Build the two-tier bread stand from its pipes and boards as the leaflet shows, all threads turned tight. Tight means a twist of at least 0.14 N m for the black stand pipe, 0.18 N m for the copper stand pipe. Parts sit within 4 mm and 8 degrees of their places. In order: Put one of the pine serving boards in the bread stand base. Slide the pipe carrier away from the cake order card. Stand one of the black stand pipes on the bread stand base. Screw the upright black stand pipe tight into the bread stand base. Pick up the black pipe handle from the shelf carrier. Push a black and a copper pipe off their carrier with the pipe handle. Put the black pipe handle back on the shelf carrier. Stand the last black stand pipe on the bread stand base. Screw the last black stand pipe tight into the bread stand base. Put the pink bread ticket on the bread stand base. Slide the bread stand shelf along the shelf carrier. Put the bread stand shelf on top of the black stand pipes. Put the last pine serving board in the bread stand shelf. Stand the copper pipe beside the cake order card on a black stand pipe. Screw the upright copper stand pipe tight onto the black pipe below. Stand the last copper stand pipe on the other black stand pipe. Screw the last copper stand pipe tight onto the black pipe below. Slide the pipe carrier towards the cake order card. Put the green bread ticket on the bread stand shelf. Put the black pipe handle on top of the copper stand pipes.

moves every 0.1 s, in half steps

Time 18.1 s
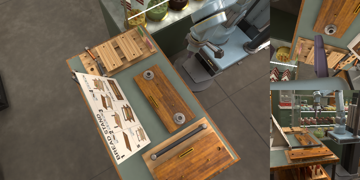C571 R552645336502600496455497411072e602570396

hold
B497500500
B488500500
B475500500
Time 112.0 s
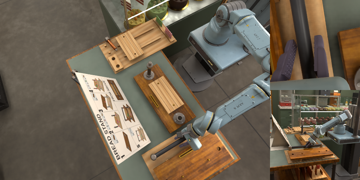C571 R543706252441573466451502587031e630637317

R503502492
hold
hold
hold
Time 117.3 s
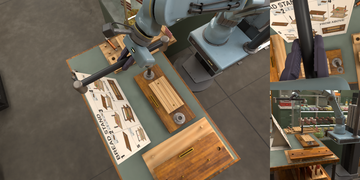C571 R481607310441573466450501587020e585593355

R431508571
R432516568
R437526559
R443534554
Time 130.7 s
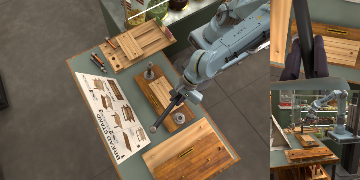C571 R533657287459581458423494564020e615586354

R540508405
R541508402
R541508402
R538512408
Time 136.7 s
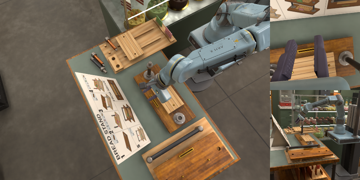C571 R501662303442579482446479582030e605601339

R430492582511486500500
R431498581511484500500
R431502580511484500500
R427504581511484500500
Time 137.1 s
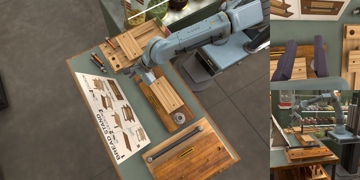C571 R485661320444581482437473573030e590596348

R428504579510484498500
R428504583510482498500
R430504582511482500500
R429506580511482500500
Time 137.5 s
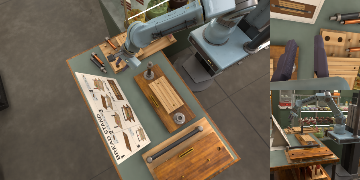C571 R469662338447583481428468562030e574597358

R433510574511480500500
R433518570513474499500
R439530554517468499500
R445542538517460499500
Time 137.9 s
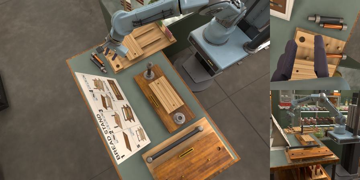C571 R455666352451585480418463543030e558602367

R452554524520450500500
R458564514522442501500
R466576498523434503500
R469590485523426503500
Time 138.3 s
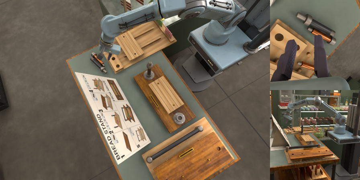C571 R446677355458588476409458505030e544613374

R473592479521424504500
R476590476518424505500
R480578480513434505500
R485554487509454505500
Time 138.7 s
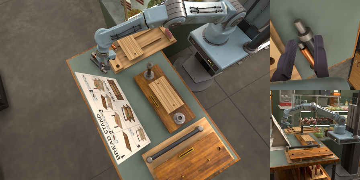C571 R440699350472591468426459446030e532632379

R492526493506474504500
R497510499
hold
hold
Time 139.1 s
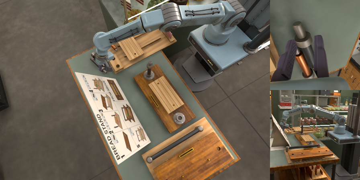C571 R439702350474591468434459437030e530636380

hold
R508508499498500501495
R516518497
R514524496
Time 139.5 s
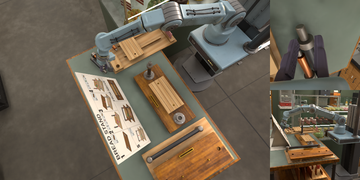C571 R441704349474591467434458437025e531634379

R507524497499502498500
R502522495
R498518495
R496514495
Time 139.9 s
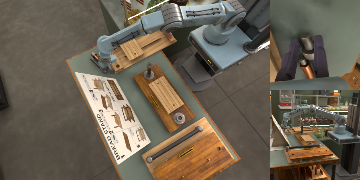C571 R441709348474591467433459438025e530636378

R497508499
R503504501
R503504503
R503502503
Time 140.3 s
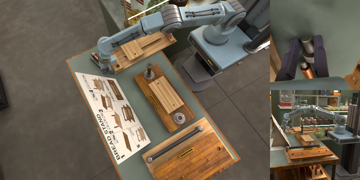C571 R441710348474591467433459438025e530637378

hold
hold
R500500500500500500474
hold
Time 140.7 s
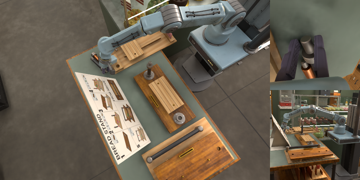C571 R442710348474591467433459438023e530636378

hold
hold
hold
hold
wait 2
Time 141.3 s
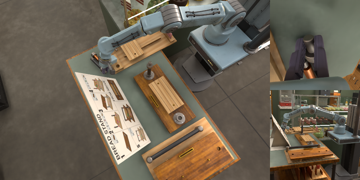C571 R442710348474591467433459438015e530636378

R500490500
R500480500
R503460501
R508444499497498499500
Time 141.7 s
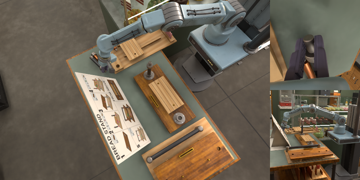C571 R442704348475591466433458438015e531634378

R523432487492496493500
R537426479489496485500
R548420470485494481500
R558416463481492478500
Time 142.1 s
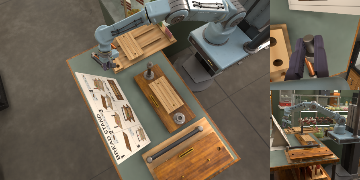C571 R451688343487589457431460440015e534624381

R562420461480492476500
R565424460482492475500
R568432456482492475500
R572438455482492475500
